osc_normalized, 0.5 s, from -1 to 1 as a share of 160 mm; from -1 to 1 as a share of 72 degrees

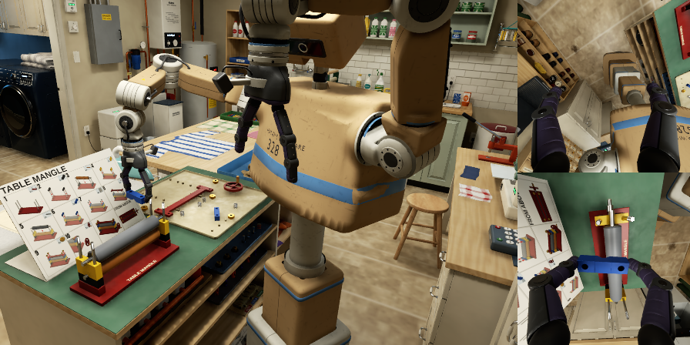R 386 -364 216, 0 0 -100, -34 94 0, 70, tips 0 -44 146, 0 42 146. L 341 229 520, 0 0 -100, 0 -100 0, 126, tips 0 75 146, 0 -74 147. Base. Camera 671 690 725, -53 -76 -38, -83 56 4

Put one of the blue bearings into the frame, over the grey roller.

[0.000, 0.001, 0.001, 0.000, 0.000, 0.000, 0.13, 0.000, 0.000, 0.000, 0.000, 0.000, 0.000, -0.001, 0.001, 0.002, -0.001, 0.002, 0.000, -1.00, 0.000, 0.000, 0.000, 0.000, 0.000, 0.000, 0.514, 0.225, 0.062]
